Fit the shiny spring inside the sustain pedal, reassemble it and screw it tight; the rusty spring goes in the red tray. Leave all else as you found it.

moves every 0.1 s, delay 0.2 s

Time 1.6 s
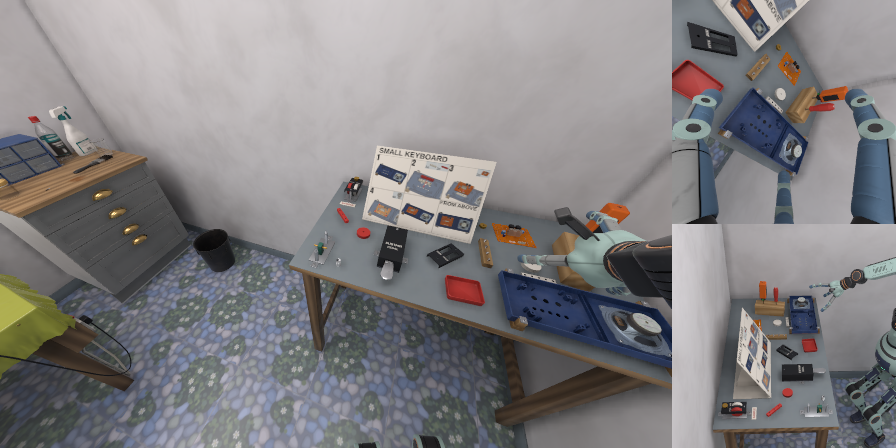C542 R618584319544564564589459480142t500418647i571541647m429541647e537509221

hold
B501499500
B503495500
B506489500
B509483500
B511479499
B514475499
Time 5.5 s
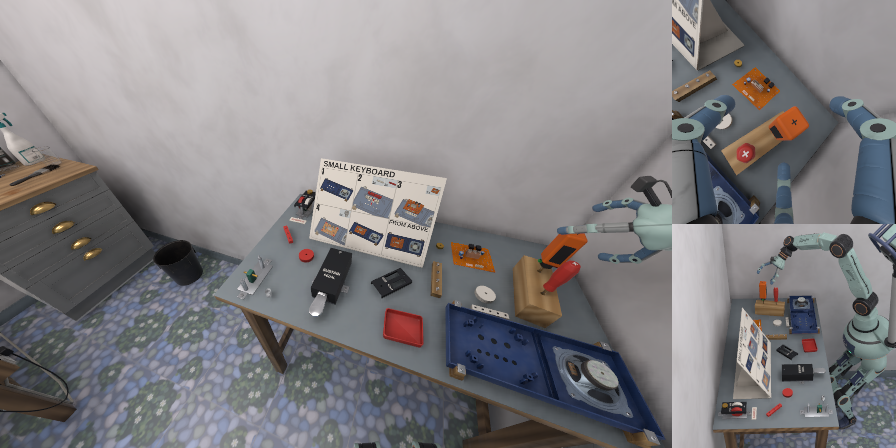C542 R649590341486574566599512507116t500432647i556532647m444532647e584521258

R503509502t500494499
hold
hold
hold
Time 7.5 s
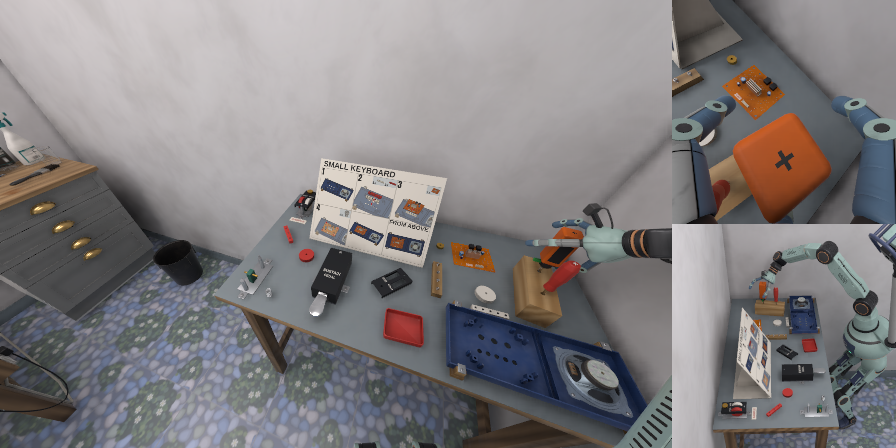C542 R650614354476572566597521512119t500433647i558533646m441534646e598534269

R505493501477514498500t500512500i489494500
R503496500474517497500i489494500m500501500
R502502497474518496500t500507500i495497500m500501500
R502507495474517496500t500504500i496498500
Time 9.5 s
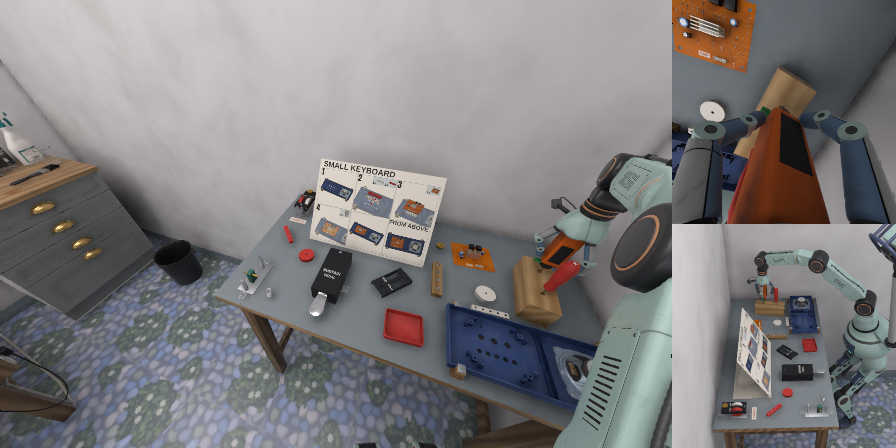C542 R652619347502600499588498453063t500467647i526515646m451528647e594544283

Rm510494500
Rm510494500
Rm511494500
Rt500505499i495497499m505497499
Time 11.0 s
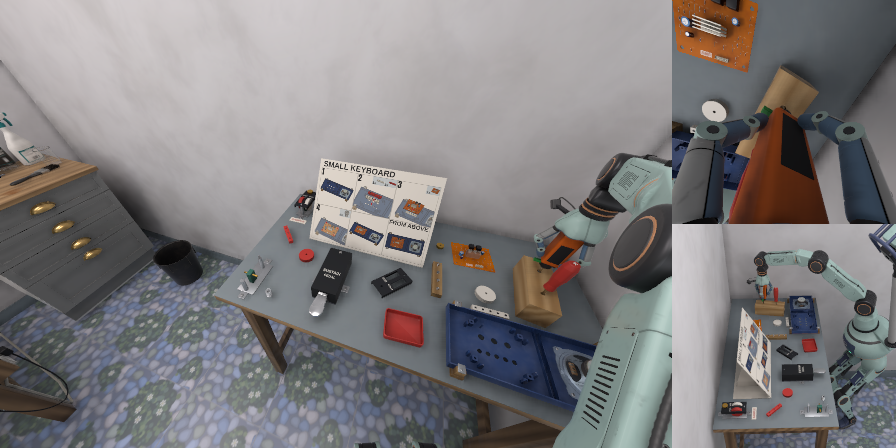C542 R651619347501600498588498453043t500472646i523513646m471516646e594544283

Rt500513495i483490492m516492494
R500490500i483491492
R499473500
R499460499t500512496i484491493
R500456499
R495462501
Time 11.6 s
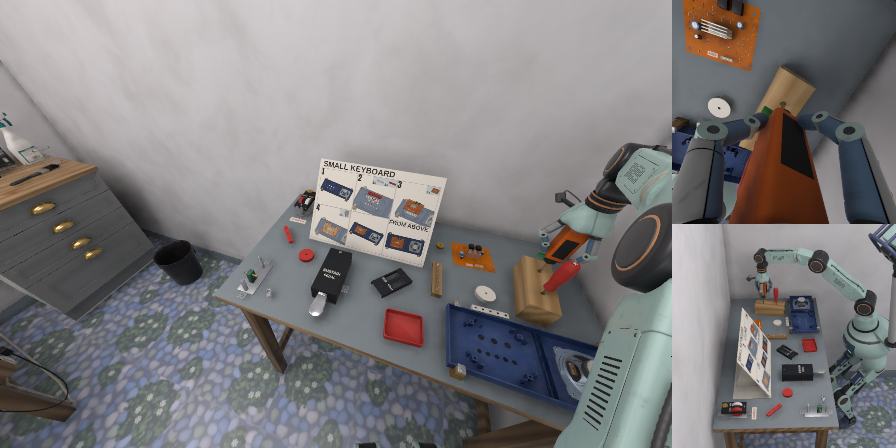C542 R651611347501600498588498453043t500472646i523514646m471517646e594544283

R484475502
R470486504
R459495506
R452500507
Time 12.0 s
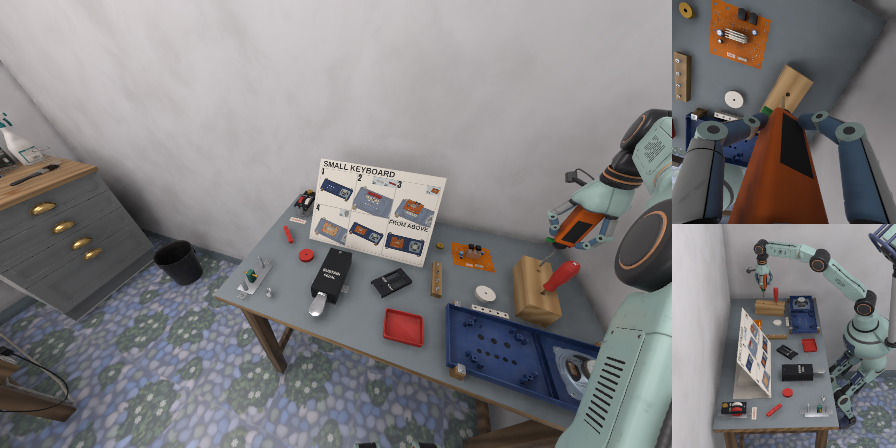C542 R646598348501600498588498453043t500472646i523514646m471517646e592542282

R450501507500500501500m515493495
R451501506i484492493
R451501507
R452500507
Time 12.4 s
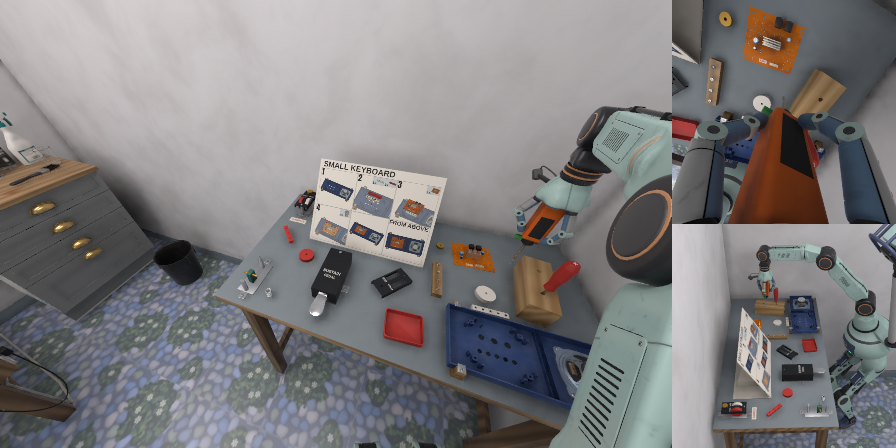C542 R626598351501600498588498453043t500472646i523514646m471517646e580533279

R451500507
R450501507
R451501507
R452500507
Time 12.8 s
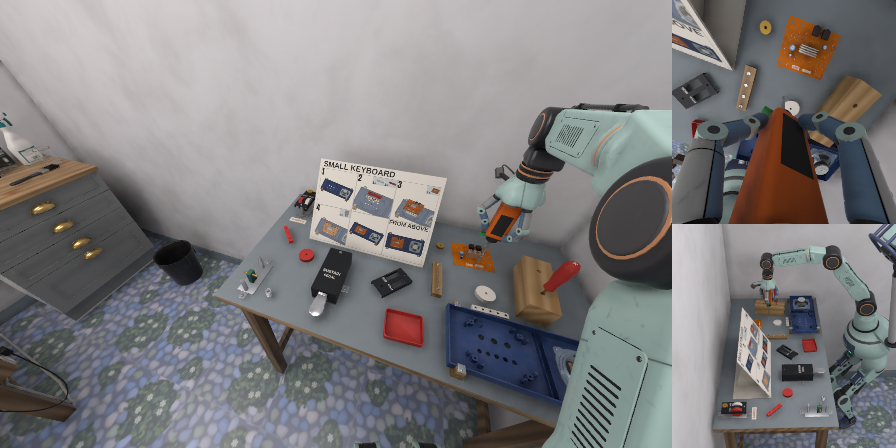C542 R604599354501600498588498453043t500472646i523514646m471517646e570527277

R452501507500500501500
R452501507
R451501507t499511496i485492494m515494495
R451500507
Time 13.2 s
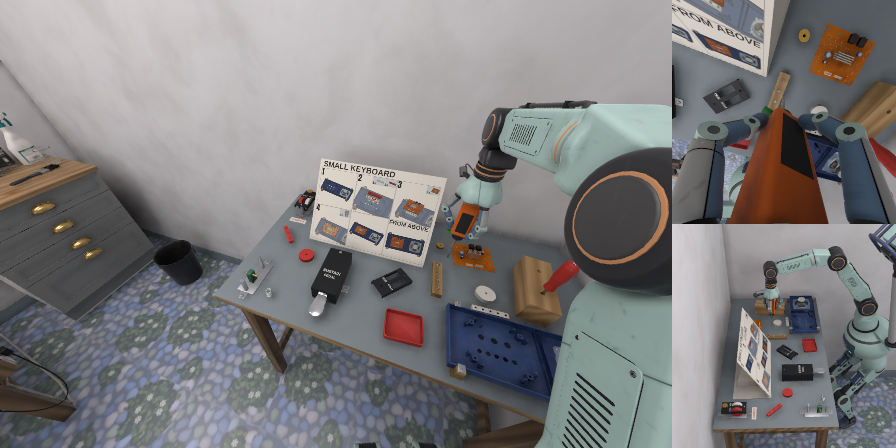C542 R582600358501600498588498453043t500472646i523514646m471517646e562525275

R450501507500500501500
R452501507
R452501507
R451500507
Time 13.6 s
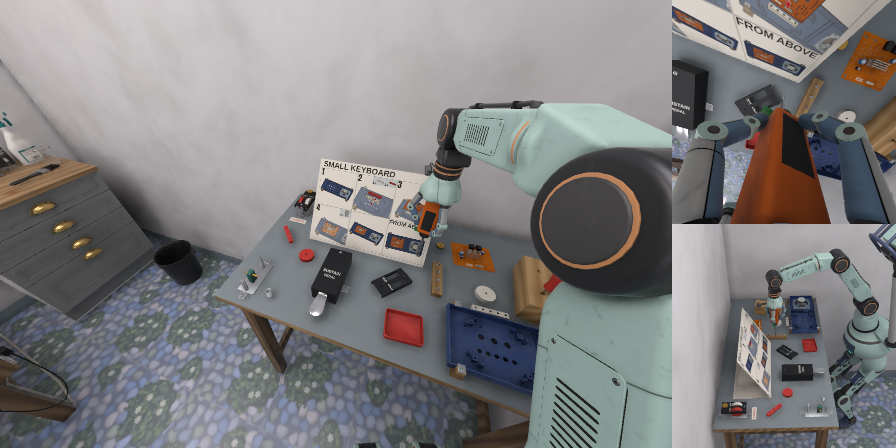C542 R561600361501600498588498453043t500472646i523514646m471517646e555525276

R451501506500500501500
R451501506
R452501507
R451501507t499510496i485492493m514493495
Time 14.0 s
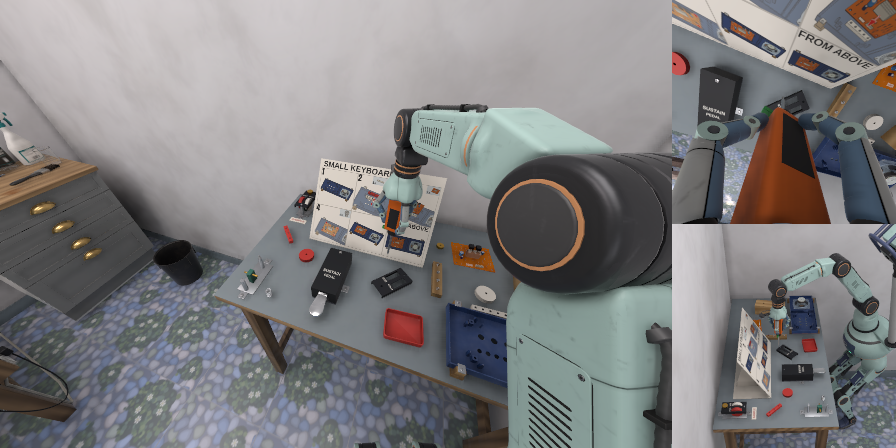C542 R539601364501600498588498453043t500472646i523514646m471517646e548527279

R451501507500500501500t499510496
R451501507t499510496
R451501507t499510496
R463500505t499511496i484492493m515493495
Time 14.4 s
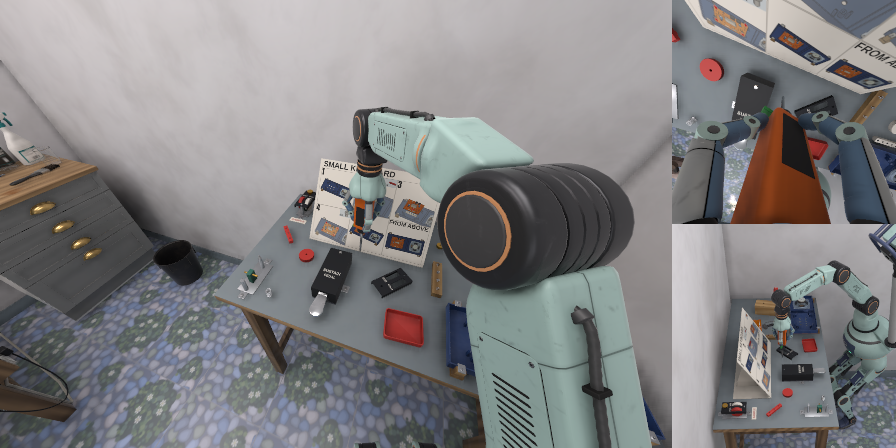C542 R517602368500600498588499453043t500472646i523514646m471517646e540532284

R483500502500500501500
Rt499511496m516493494
Rt499511496i484491493
Rt499511496
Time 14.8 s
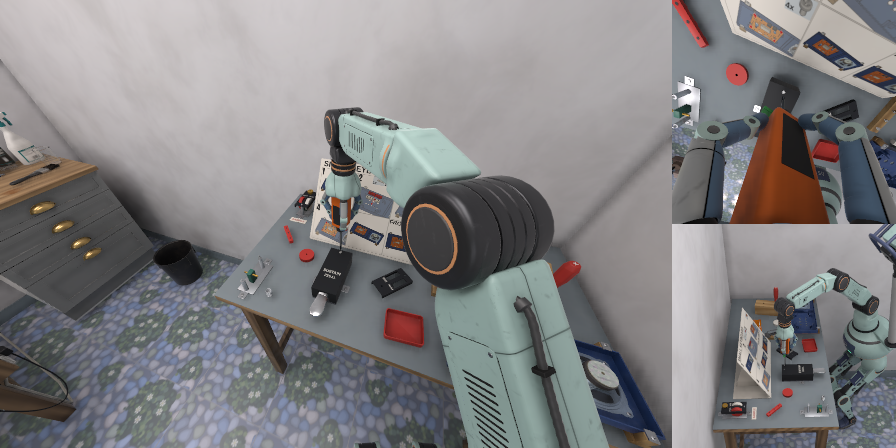C542 R505602369500600498588499453043t500472646i523514646m471517646e533538288

Rt499511496
hold
hold
hold
hold
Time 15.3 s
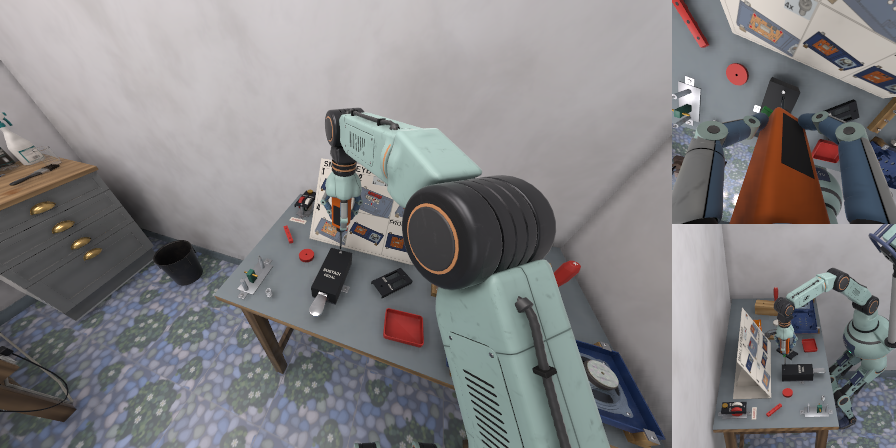C542 R505602369499600498588499453043t500472646i523514646m471517646e533538288

R500503501501500500500
R500507503
R500508502
R500507501
R500505500
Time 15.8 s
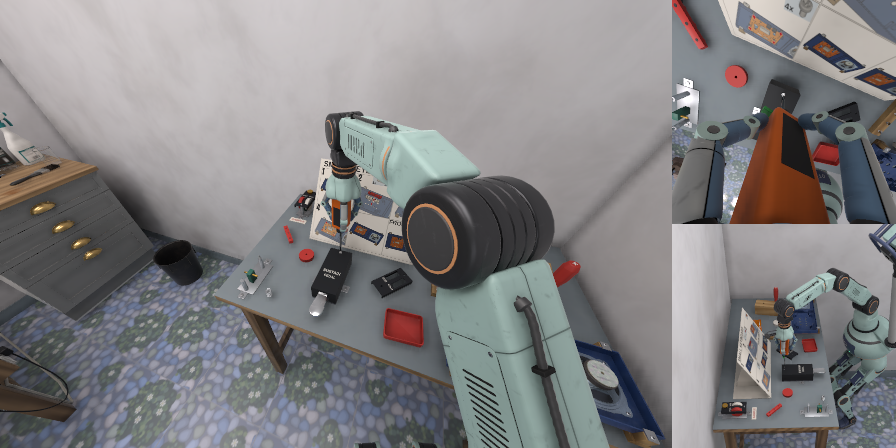C542 R505605370499600498588500453043t500472646i523514646m471517646e533538289

R500505500
R500506500
R500508500t499511496i484492493m517492494
R500508500500500500500t499512496i483491492m518492494
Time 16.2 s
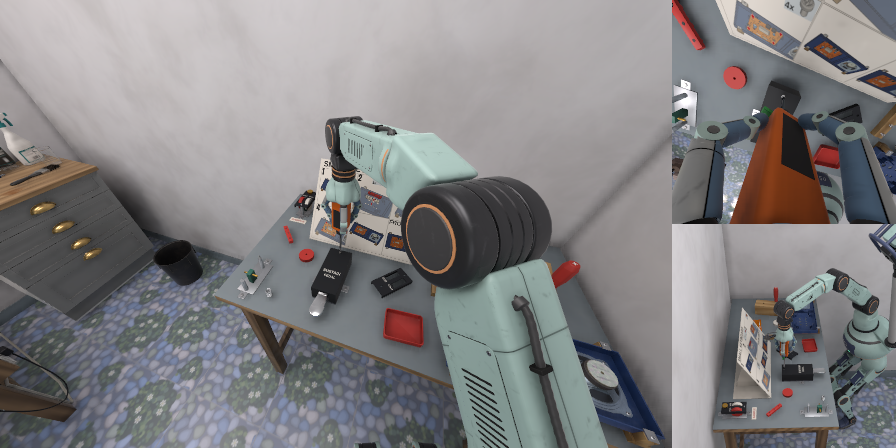C542 R505607370499600499588500453043t500472646i523514646m471517646e533538289

Rt499513495i482490491m519491493
Rt499514495i481490491m520490493
Rt499514495i480489491m521490493
Rt499515494i479489490m522489491
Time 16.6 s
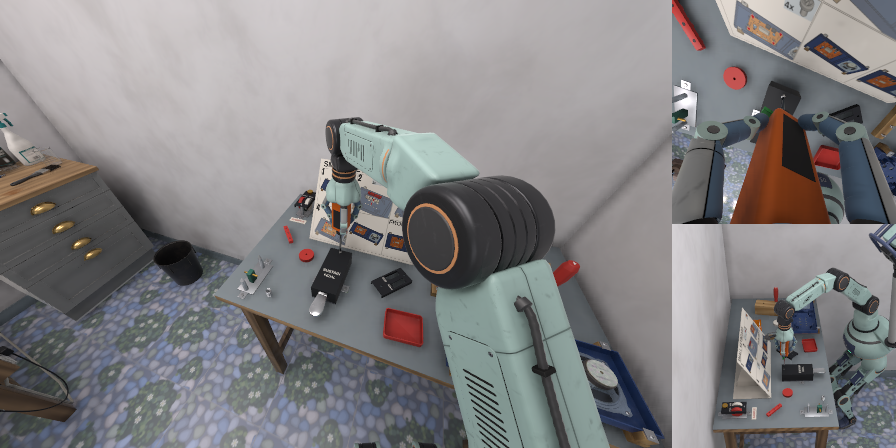C542 R505607371499600499588501453042t500472645i522514645m471517645e533538289

R500506501t499515494m522490492
Rt499515494i480489490m520490492
hold
Rt499515494m521490492
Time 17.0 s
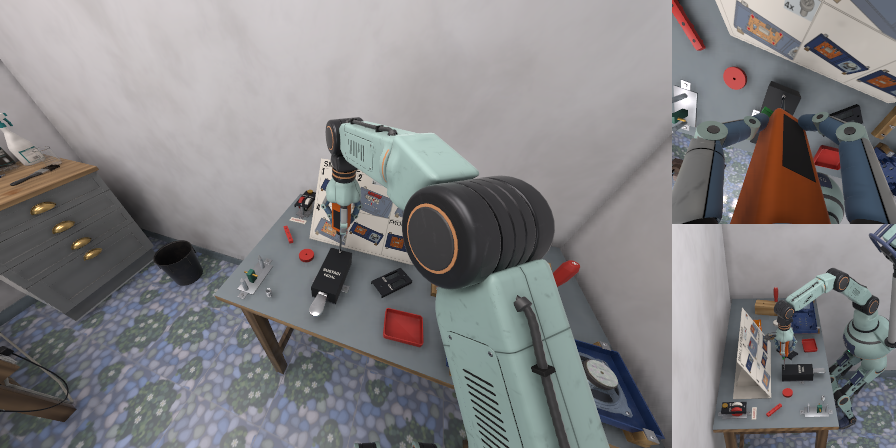C542 R505607371499600499588501453042t500473645i522514645m471517645e533538289

Rt499515494i479488490m523489491
Rt499516494i479488489m524488490
Rt499516494m524489491
R499506500t499516494m522489492
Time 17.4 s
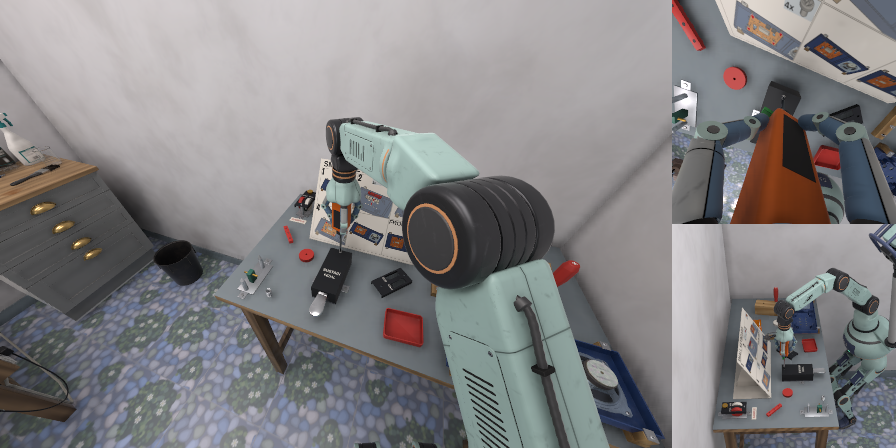C542 R505607371499600499588501453042t500473645i522514645m471517645e533538289

Rt499516494m522490492
R500506501t499515494
Rt499515494
R500506500t499515494m523489491
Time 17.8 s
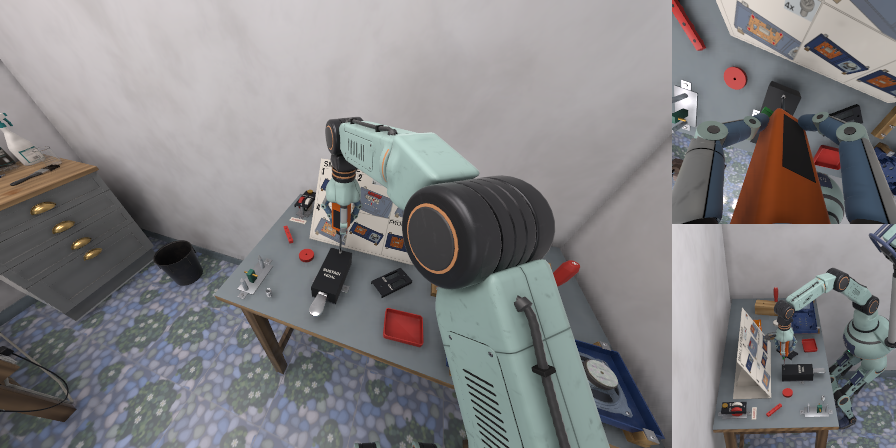C542 R505607370499600499588501453042t500473645i522514645m471517645e533538289

Rt499516494
Rt499516494m524489491
Rt499516494
R500506501t499516494m523489492
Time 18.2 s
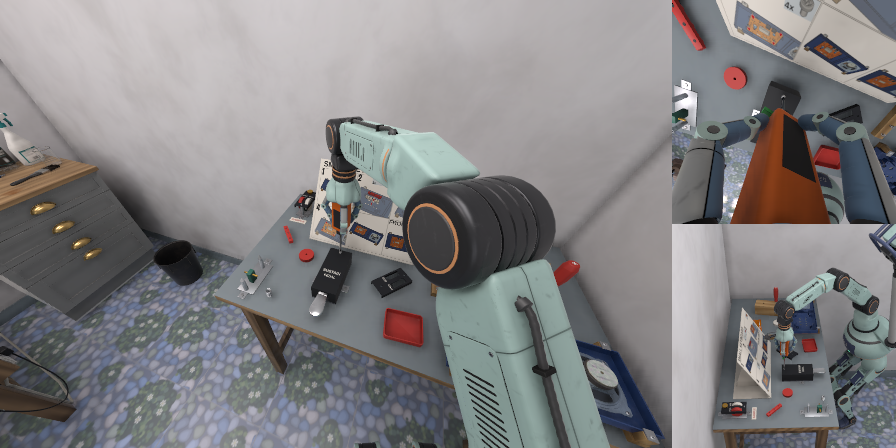C542 R505607370499600499588501453042t500473645i522514645m471517645e533538289

Rt499515494i479488490m522490492
Rt499515494
Rt499515494
Rt499515494m524489491
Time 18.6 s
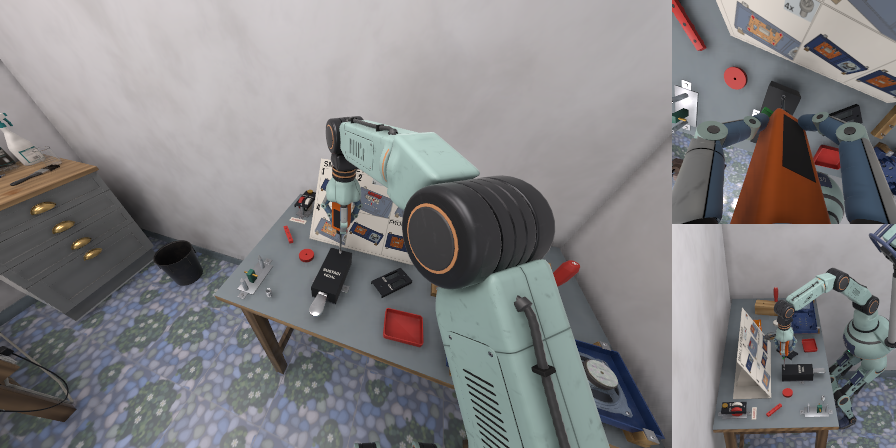C542 R505607371499600499588501453042t500473645i522514645m471517645e533538289

Rt499515494
Rt499515494m523489491
Rt499515494
Rt499516494
